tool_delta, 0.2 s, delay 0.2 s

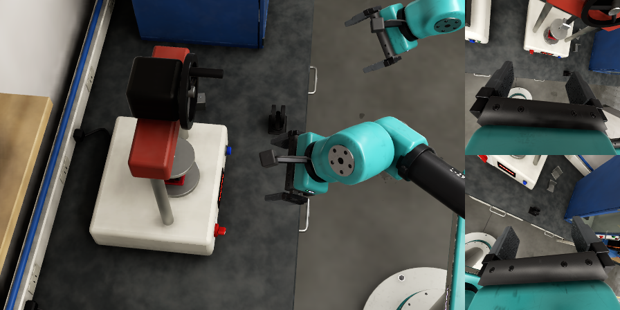R 253 1034 857, -71 69 11, -37 -51 78, 94. L 62 979 525, -59 76 26, 12 -23 97, 94. Camera 1381, -2 87 50, 100 2 0

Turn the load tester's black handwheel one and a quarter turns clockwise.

R500500500500500500500 L546580508509516508458
